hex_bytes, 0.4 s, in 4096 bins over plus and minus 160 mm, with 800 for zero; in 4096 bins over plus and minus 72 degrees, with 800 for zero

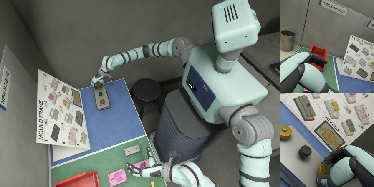R -240 816 641, 2 100 1, -95 2 -32, 21, tips 13 22 104, 20 55 105, 5 56 106. L 21 654 159, -49 44 75, 79 -15 60, 81, tips 13 10 103, 18 -89 104, 3 -89 105. Base. Camera 1682, 4 81 59, 100 -4 0

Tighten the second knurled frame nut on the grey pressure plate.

7FB8077FC7FC808D53EB78008008008008008008008008007FF7FB802800800800000800800800800800800800800800800800800
